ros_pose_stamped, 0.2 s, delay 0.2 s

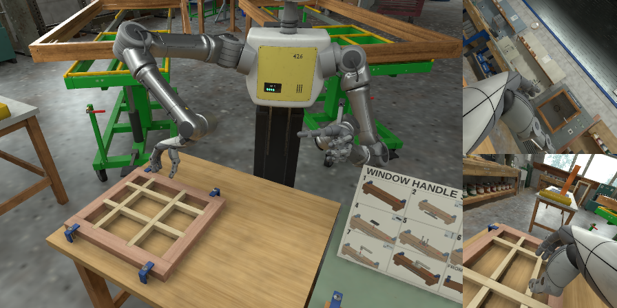R 495 -403 173, 27 -18 -94, -36 -93 8, 48, tips 13 19 134, 25 83 135, 7 83 136, -11 84 132. L 606 72 403, 50 -85 16, -84 -52 -14, 104, tips 9 10 133, 25 -112 135, 6 -113 135, -11 -113 131. Base. Camera 1316 -57 821, -82 -11 -56, -13 99 0
right_pose: {position: {x: 0.4954, y: -0.4031, z: 0.1728}, orientation: {x: 0.971, y: -0.173, z: 0.151, w: 0.068}}
right_gripper: {position: 0.0479}
right_thumb: {thumb_x: 0.0134, thumb_y: 0.0187, thumb_z: 0.1337}
right_index: {index_x: 0.0250, index_y: 0.0827, index_z: 0.1355}
right_middle: {middle_x: 0.0066, middle_y: 0.0830, middle_z: 0.1355}
right_ring: {ring_x: -0.0112, ring_y: 0.0840, ring_z: 0.1317}
left_pose: {position: {x: 0.6057, y: 0.0718, z: 0.4030}, orientation: {x: 0.539, y: -0.360, z: 0.686, w: 0.330}}
left_gripper: {position: 0.1037}
left_thumb: {thumb_x: 0.0088, thumb_y: 0.0099, thumb_z: 0.1331}
left_index: {index_x: 0.0249, index_y: -0.1125, index_z: 0.1348}
left_middle: {middle_x: 0.0065, middle_y: -0.1125, middle_z: 0.1353}
left_ring: {ring_x: -0.0114, ring_y: -0.1132, ring_z: 0.1313}
base: {forward: 0.0000, left: 0.0000, turn_left: 0.000}

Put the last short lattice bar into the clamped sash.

finished: true
